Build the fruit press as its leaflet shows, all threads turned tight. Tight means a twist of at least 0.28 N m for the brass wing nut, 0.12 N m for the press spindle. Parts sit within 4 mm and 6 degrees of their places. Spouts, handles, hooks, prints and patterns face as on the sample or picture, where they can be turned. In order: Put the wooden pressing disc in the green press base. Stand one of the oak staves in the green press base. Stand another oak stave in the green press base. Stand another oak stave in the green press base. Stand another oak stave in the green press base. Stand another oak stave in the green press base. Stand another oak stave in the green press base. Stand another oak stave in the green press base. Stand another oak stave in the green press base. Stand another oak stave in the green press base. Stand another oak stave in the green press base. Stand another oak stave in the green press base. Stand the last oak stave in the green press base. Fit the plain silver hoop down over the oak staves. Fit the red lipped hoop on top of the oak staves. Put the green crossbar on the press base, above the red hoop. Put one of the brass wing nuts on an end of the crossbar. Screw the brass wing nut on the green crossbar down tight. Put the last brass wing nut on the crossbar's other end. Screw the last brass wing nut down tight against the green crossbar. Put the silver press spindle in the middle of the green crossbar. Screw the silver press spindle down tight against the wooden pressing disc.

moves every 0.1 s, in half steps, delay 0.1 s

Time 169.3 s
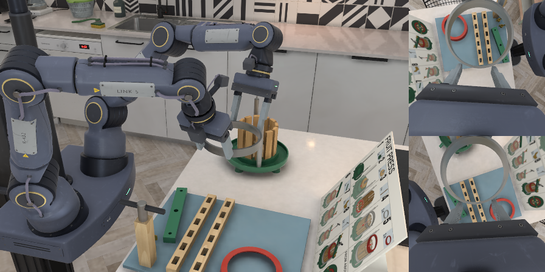C529 R503626461523591535583500445068e411568439 L524625492478591465416500554068e471584553

B500509500
B501510500
B501511501
B501511501
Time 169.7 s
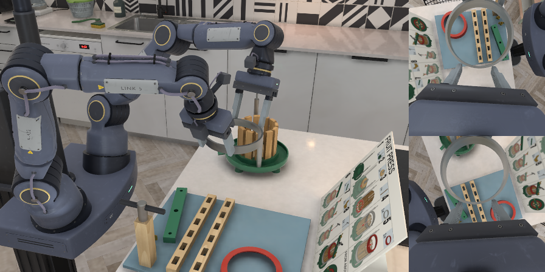C529 R504626464523591535583500445068e412568442 L525625496478591465416500554068e472584557

B501511500
B501510500
B501509500
B500509500
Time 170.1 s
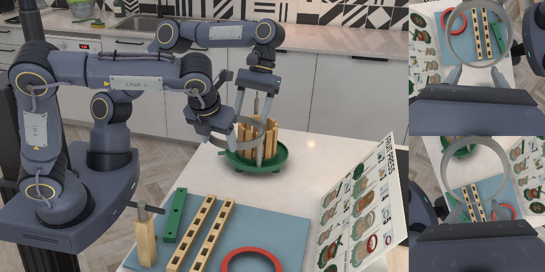C529 R506626469523591535584500445068e414568447 L527625500478591465416500554068e474584561

B500508500
B500507500
B501505500
B501504500
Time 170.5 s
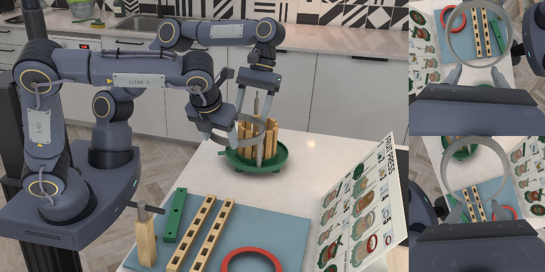C529 R507626472523591535584500445068e415568450 L528625503478591465416500554068e475584564

hold
hold
B500501500
B500503500
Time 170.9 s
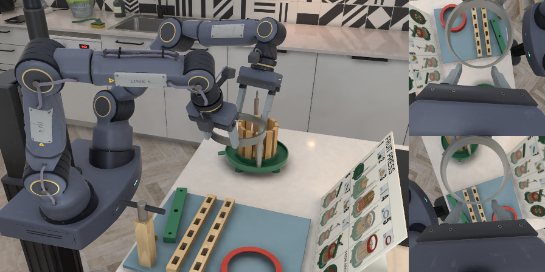C529 R507626472523591535584500445068e415568451 L528625504478591465416500554068e475584565

B500505500
B501507500
B501508500
B501509500
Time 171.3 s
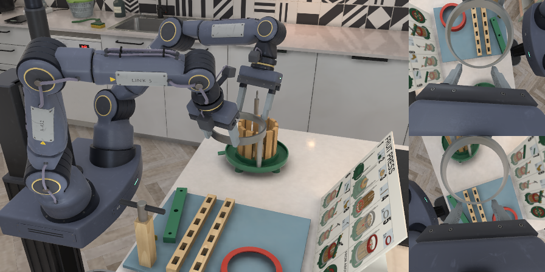C529 R508626474523591535584500445068e416568452 L529625506478591465416500554068e476584567

B500510500
B501511500
B501511501
B501510501
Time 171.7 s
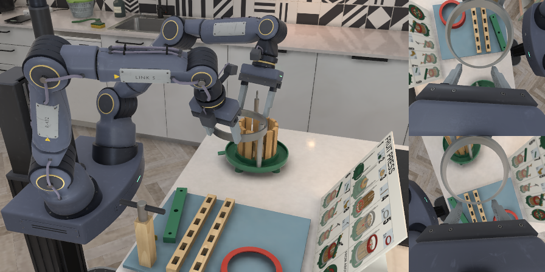C529 R509626478523591535584500445068e417568456 L530625510478591465416500554068e477584571

B501510500
B501510500
B501509500
B500508500
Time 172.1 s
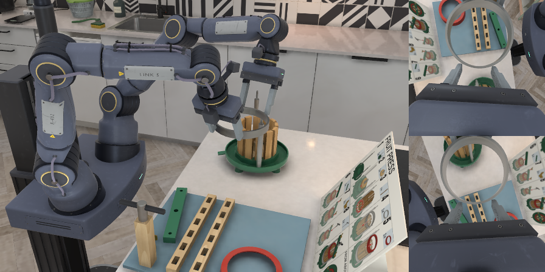C529 R511626482523591535584500445068e419568460 L532625514478591465416500554068e478584575

B500507500
B500505500
B501503500
hold
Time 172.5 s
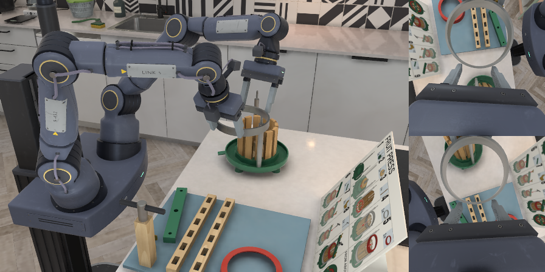C529 R512626485523591535584500445068e419568463 L532625517478591465416500554068e479584578

B500501500
B500502500
B500504500
B500506500
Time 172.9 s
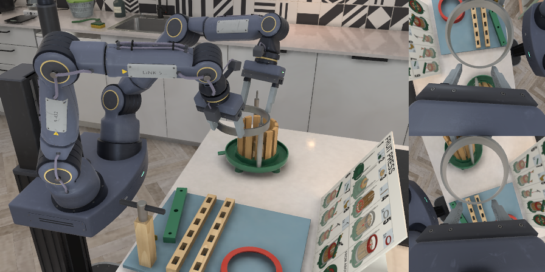C529 R512626485523591535584500445068e420568463 L533625517478591465416500554068e480584578

B500507500
B501508500
B501509501
B501510501
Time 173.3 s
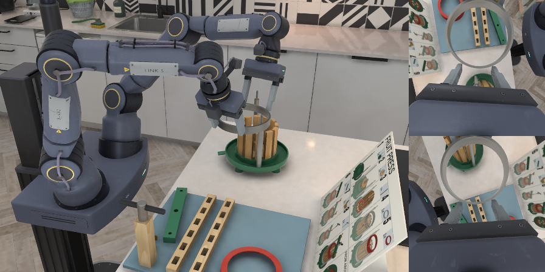C529 R513626488523591535584500445068e421568466 L534625520478591465416500554068e480584581

B501510500
B501511500
B501510500
B501510500
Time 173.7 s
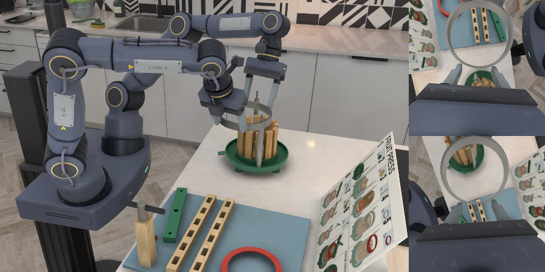C529 R514626493523591535584500445068e422568470 L535625524478591465416500554068e482584585

B501510500
B501509500
B500508500
B500506500
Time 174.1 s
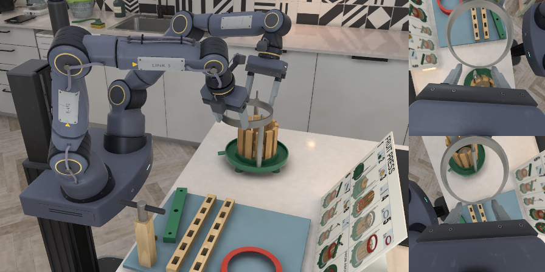C529 R516626496523591535584500445068e423568474 L537625528478591465416500554068e483584589

B500505500
B501503500
hold
B500501500
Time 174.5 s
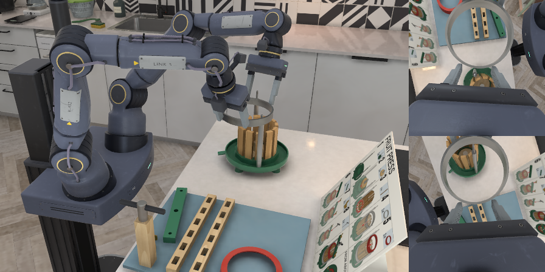C529 R516626498523591535584500445068e424568476 L537625530478591465416500554068e484584591

B500502500
B500504500
B500505501
B500507501
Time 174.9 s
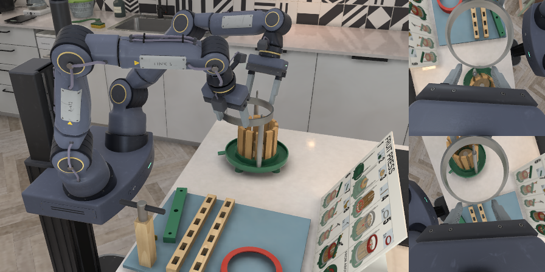C529 R516626499523591535584500445068e424568477 L537625530478591465416500554068e484584592

B501508500
B501509500
B501510500
B501511500
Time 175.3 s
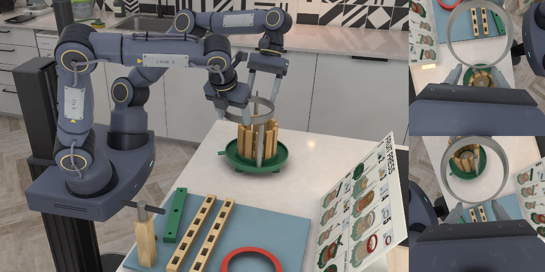C529 R518626502523591535584500445068e425568480 L538625534478591465416500554068e485584595

B501511500
B501511500
B501510500
B501509500
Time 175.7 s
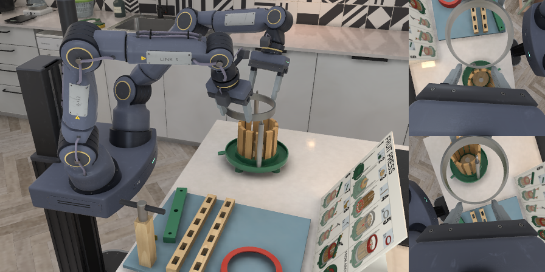C529 R519626507523591535584500445068e427568484 L540625538478591465416500554068e486584599

B501508501
B500508500
B500507500
B500505500
